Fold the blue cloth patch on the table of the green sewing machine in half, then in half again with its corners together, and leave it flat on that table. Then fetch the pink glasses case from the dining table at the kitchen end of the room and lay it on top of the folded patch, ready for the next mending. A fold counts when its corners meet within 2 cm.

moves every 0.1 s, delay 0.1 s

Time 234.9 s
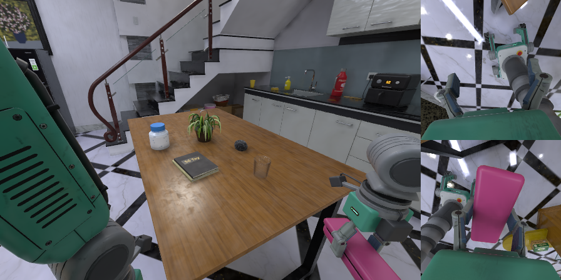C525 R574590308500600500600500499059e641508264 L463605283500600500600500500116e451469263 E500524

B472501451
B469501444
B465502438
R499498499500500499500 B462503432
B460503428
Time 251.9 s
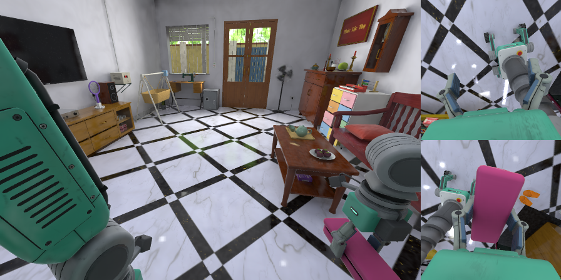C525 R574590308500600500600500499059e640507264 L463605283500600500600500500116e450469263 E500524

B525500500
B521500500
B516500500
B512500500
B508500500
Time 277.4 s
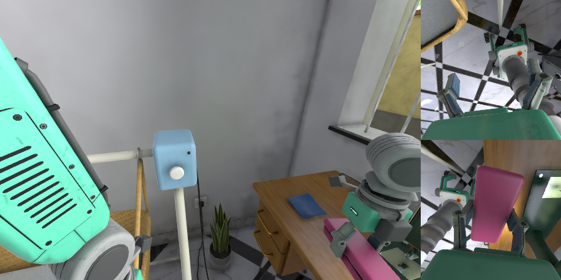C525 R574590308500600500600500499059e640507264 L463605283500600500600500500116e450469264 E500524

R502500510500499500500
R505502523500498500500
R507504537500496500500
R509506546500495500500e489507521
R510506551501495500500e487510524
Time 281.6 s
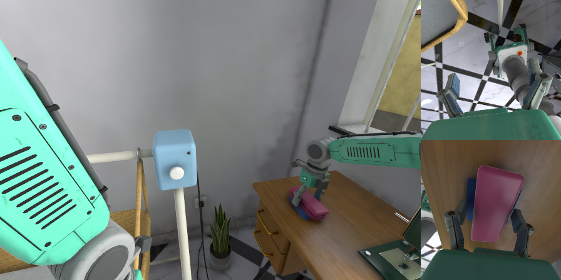C525 R589618372500600500598500521082e616531298 L463605283500600500600500500116e451469263 E500524

R496454494500500500508
R490452485e507477489
R483457475500500500520e510477486
R477468464e511478484
R474476459499500500513e510480484
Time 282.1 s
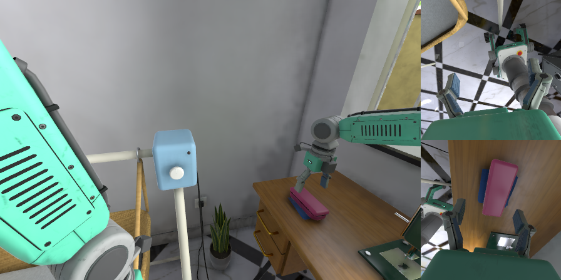C525 R585597367500600501598500521099e620519292 L463605283500600500600500500116e451469263 E500524

R474482458e508484486
R476485462499500500505e506486488
R481489470e504490492
R486492479e502495496
R492495489
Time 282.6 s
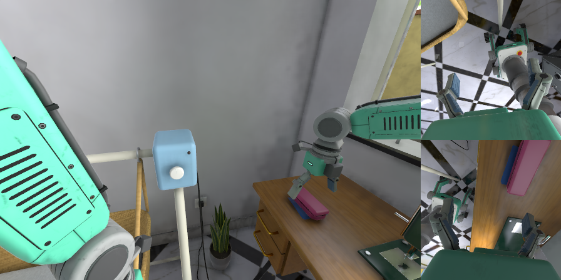C525 R573588348500600501598500521116e624509284 L463605283500600500600500500116e451469263 E500524

hold
hold
hold
hold
hold
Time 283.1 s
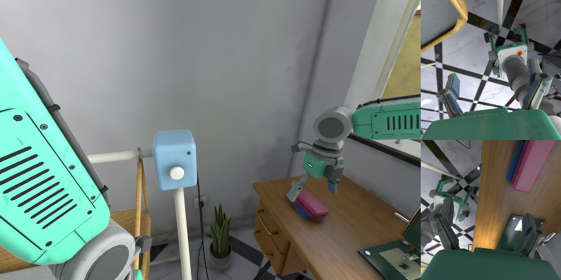C525 R571587345500600500598500521116e624509284 L463605283500600500600500500116e451469263 E500524

hold
hold
hold
hold
hold
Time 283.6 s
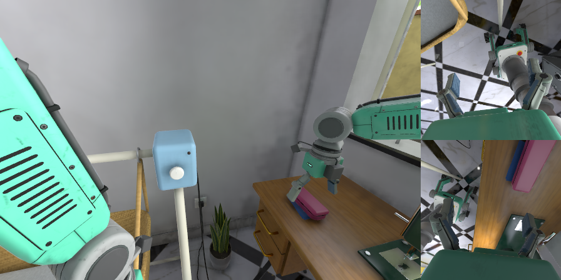C525 R571587345500600500598500521116e624509284 L463605283500600500600500500116e451469263 E500524

hold
hold
hold
hold
hold
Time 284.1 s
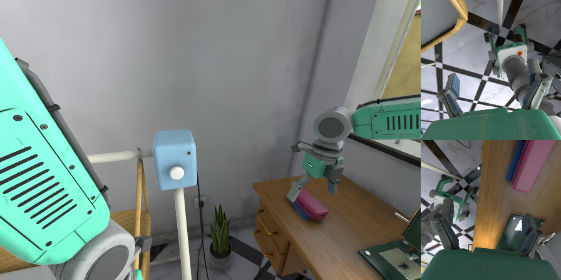C525 R571587345500600500598500521116e624509284 L463605283500600500600500500116e451469263 E500524

done
